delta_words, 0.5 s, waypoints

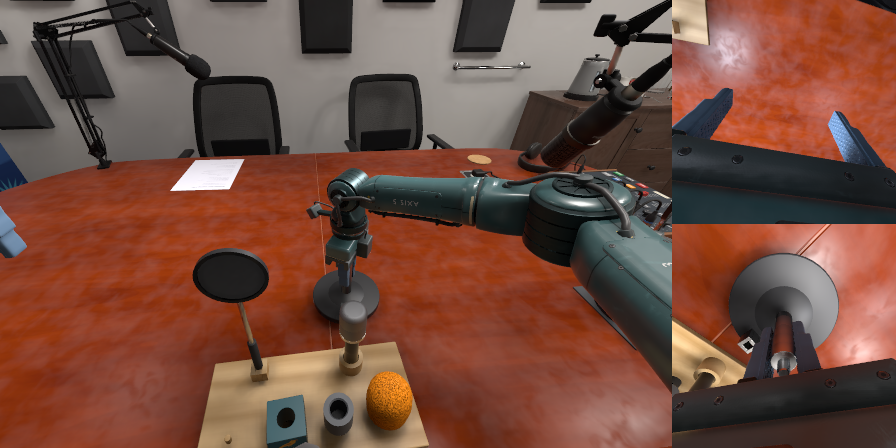R 24 450 435, 0 100 0, 41 0 91, 21. L -431 211 247, 0 100 0, -100 0 -9, 110. Base. Camera 524, 0 59 81, 100 0 0

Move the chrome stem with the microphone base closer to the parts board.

R right 2 tipaway 0 close 21 L right 1 up 1 near 1 tipaway 0 B500500500
